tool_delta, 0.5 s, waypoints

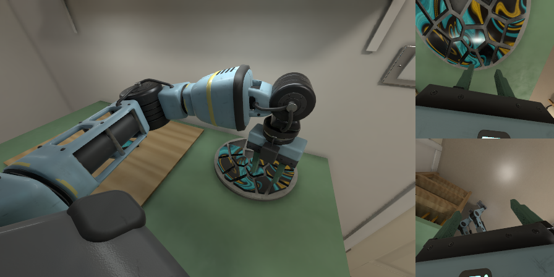R 459 280 -254, -1 100 0, 35 0 -94, 110. L 150 326 274, 0 100 1, 80 0 -60, 46. Base. Head 40 38. Camera 422, 0 61 79, 100 0 0

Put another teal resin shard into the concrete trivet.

R500500500 L495500497500500500500 B500500500
